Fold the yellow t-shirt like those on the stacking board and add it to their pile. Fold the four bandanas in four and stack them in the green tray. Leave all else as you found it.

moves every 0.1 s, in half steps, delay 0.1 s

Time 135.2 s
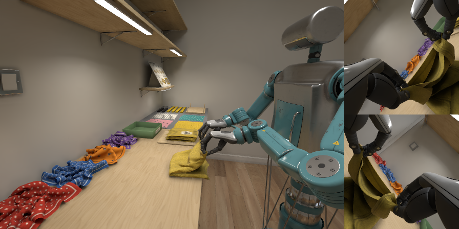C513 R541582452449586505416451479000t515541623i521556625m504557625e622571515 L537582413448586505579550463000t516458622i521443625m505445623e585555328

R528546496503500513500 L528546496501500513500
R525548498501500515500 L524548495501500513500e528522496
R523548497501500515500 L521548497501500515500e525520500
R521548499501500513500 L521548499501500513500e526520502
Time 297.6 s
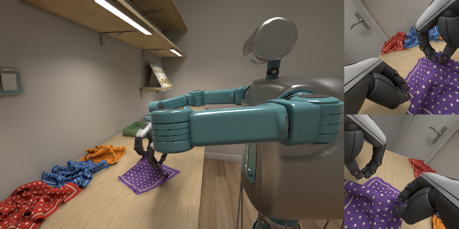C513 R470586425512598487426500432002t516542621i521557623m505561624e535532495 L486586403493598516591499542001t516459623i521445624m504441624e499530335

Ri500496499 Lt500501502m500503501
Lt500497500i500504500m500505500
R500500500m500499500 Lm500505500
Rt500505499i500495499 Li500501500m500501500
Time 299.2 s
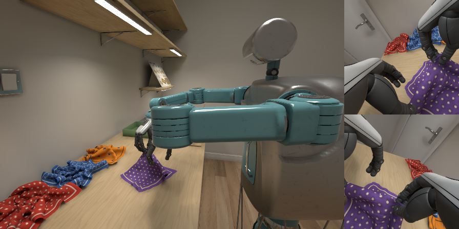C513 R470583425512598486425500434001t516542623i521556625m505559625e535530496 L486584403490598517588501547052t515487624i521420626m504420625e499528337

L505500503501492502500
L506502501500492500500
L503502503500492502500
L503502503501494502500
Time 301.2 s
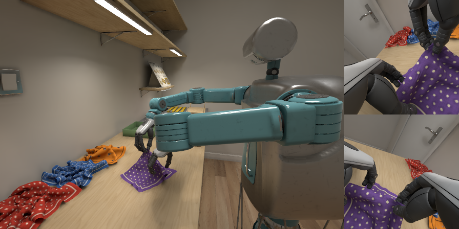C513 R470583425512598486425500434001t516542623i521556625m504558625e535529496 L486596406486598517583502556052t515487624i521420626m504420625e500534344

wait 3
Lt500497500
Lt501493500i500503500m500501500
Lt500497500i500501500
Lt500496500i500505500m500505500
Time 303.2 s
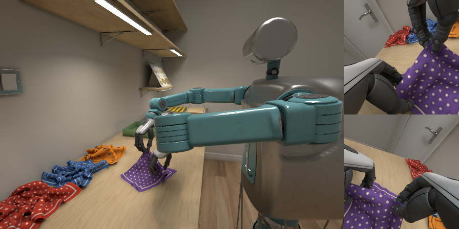C513 R470583425512598486425500434001t516542623i521556625m504558625e535529496 L486596407486597517583502556031t515476624i521431625m504429625e500535344

Lt500498500i500502500m500503500
Lt500496500i500503500m500501500
Lt500502500i500499500m500501500
Lt500501500i499500500m500502500
Lt500497500i500502500m500502500
Lt500500501i500500501m500501500
Lt500499500i501500500
Lt500495499i500504499m500503500
Lt500499500i500502500
Lt500496499i500503500m500501500
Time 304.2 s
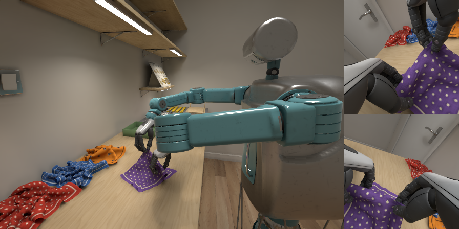C513 R470583425512598486425500434001t516542623i521556625m504558625e535529496 L486596407486597517583502556023t515471624i521434625m504433625e500535344

Lt500501500i500499500m500501500
Lt500499500i500501500
Lt500496499i500503499m500502499
Lt501491497i499507498m500503499
Lt500499500i500502500m500503500
Lt500501500m500500501
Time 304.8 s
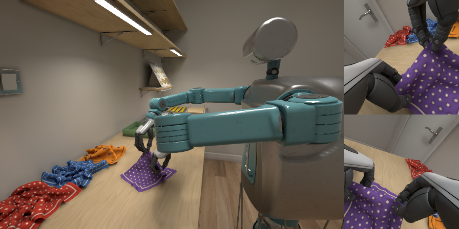C513 R470583425512598486425500434001t516542623i521556625m504558625e535529496 L486596407486597517583502556011t516464622i521441624m504437624e500535344

Lt500497500i500501500m500501500
Lt501490498i500506498m500503499
hold
Lt499503502i500500501m500502501
Lt499503502i500499502m500503501
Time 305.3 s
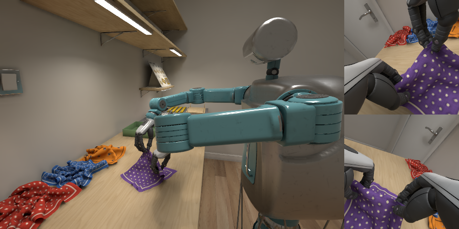C513 R470583425512598486425500434001t516542623i521556625m504558625e535529496 L486596407486597517583502556003t516459622i521443623m504440624e500535344

Lt499502502i500500502m500503501
Lt500498501i500503501m500505500
Lt500496500i500505500m500505500
Lt500495500i500507500m500505500
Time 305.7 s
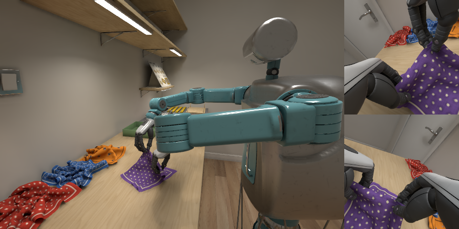C513 R470583425512598486425500434001t516542623i521556625m504558625e535529496 L486596407486597517583502556004t515462624i521443626m504443625e500535344

Lt500494500i500507499m500505500
Li500508498m500506499
Ri499492497 Lt500497499m500507499
Lt500493497i499506498m500503498
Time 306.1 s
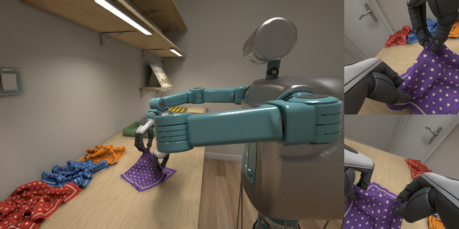C513 R470583425512598486425500434001t516542623i521556625m504558625e535529496 L486596407486597517583502556000t515462626i522446627m504447626e500535344

Lt501487496i499509497m500504498
Lt501481494i498511496m501504497
Lt501480493i498512495m501506497
hold
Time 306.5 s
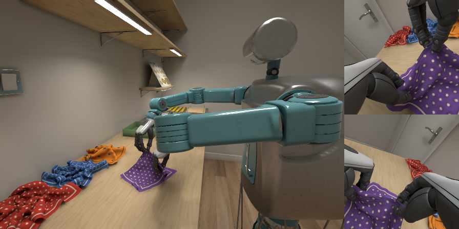C513 R470583425512598486425500434001t516542623i520556625m504558625e535529496 L486596407486597517583502556000t515462626i521448626m504448626e500535344

hold
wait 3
L500496498
R500500500500498500500 L500490498500502500500
R500498500 L501482494500504500500
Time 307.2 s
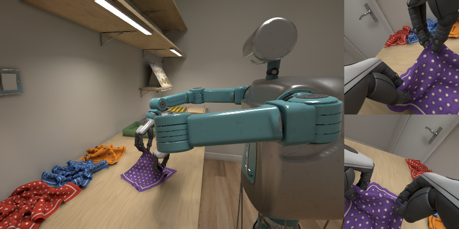C513 R470583425512598486425500434001t516542623i520556625m504558625e535529496 L486596407486597517583502556000t514462626i520447626m505448626e500535344

R502496499500496500500 L502476492500506498500e495476486
R502494499498494500500 L502468492499508498500
R502492500498494500500 L500462492499510498500
R501490502500494498500 L500458492499510498500
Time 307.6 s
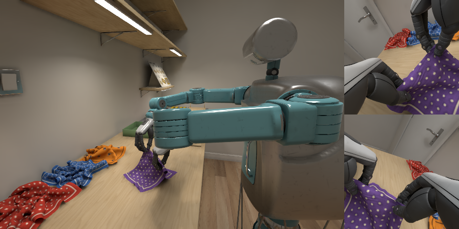C513 R470583425513598486427500432001t516542623i520556625m504559625e535530496 L487591405487598518585502553000t514462626i520447626m505448626e499531341

R501486502 L500458492499510496500
R501484502500500500500 L495460495499512498500
R501482504498506500500 L495460497500512498500
R501476506498510500500 L492460498500514500500
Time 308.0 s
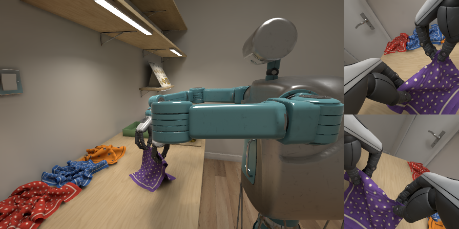C513 R471580426514598487428500430001t516542623i520556625m504559625e535529496 L487583404491598518589500546000t514462626i520447626m505448626e499526337

R503470507500512500500 L492460498500514500500
R502466509500514500500 L490460500500514500500e501468478
R502464509500516500500 L489460502500516500500
R502464509500516500500 L487460501500516500500
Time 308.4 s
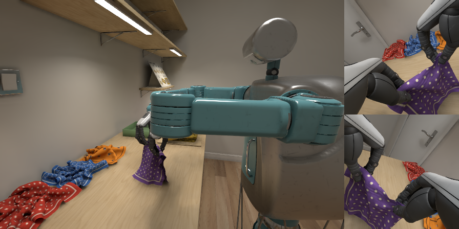C513 R471574427512598485423500436001t516542623i520556625m504559625e537525498 L485575403493598518593500537000t515462626i520447626m505448626e499520333

R504462509500516500500 L487462501500516500500
R504464509500520502500 L485464501500520502500
R506468508499522504500e515468516 L485466501501522506500
R507472506500524508500 L485470501500524508500
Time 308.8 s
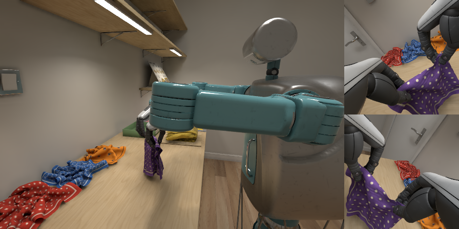C513 R471566429510598483415499447001t516542623i520556625m504559625e539520501 L482567404495598519597501525000t515462626i520447626m505448626e499516329

R507474506500524508500 L486472499500524508500
R507476504500524508500 L485474501500526508500
R507478504498524508500 L485474501500526508500
R507476504498526508500 L484476500498524508500e507486471
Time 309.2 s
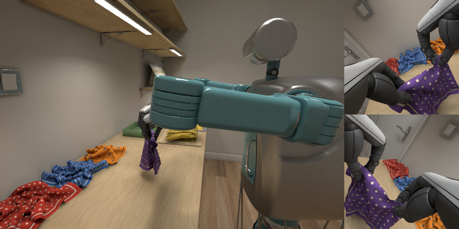C513 R473561430501598482408494462001t516542623i520556625m504559625e542515504 L479561404492598520600506507000t515462626i520447626m505448626e500513323

R507478504500526508500 L484476500500524510500e508488475
R508478502500526508500 L484478500500524510500e508490475
R508480502500524508500 L484480500500526508500
R508482502500524510500 L482482500498526508500
